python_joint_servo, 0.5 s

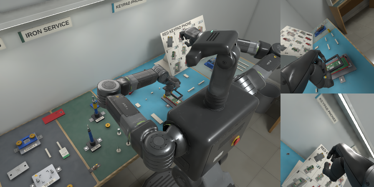R joints 33 92 -21 129 38 -52 52, 480 -399 1089, 52 -20 -83, 85 7 52, 4, tips 18 34 106, 18 61 108, 7 44 74, -10 40 66, -21 39 59. L joints 89 -1 -100 89 83 -42 9, 356 -211 883, -3 -1 -100, -10 100 -1, 27, tips 17 -20 106, 16 -79 109, 6 -45 62, -10 -43 56, -22 -42 51. Torso joints 276. Base. Camera -195 475 1743, 55 -44 -71, -63 -78 1
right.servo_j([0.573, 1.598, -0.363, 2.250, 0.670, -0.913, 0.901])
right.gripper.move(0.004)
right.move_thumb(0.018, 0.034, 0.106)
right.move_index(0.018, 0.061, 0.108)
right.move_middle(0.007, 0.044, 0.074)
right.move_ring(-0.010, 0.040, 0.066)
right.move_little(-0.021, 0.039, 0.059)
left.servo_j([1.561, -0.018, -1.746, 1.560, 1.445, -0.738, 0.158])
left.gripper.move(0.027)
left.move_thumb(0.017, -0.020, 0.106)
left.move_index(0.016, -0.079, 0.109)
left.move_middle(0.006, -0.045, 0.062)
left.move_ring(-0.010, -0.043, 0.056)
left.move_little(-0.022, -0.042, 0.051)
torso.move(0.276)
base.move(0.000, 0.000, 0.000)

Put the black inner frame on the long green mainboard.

right.move_thumb(0.018, 0.033, 0.106)
right.move_index(0.018, 0.060, 0.108)
left.servo_j([1.383, -0.084, -1.670, 1.424, 1.453, -0.828, -0.058])
left.gripper.move(0.012)
left.move_thumb(0.016, -0.026, 0.104)
left.move_index(0.017, -0.072, 0.107)
left.move_ring(-0.010, -0.044, 0.056)
